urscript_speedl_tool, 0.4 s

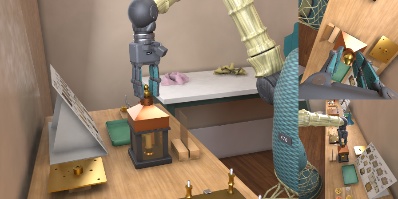R -18 230 875, 0 100 0, -89 0 -45, 38. Camera 462, -1 28 96, 100 4 0

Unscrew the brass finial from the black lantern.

speedl(in_tool([0.000, 0.001, 0.001, 0.00, -0.01, 2.13]), a=5)
rq_move(168)
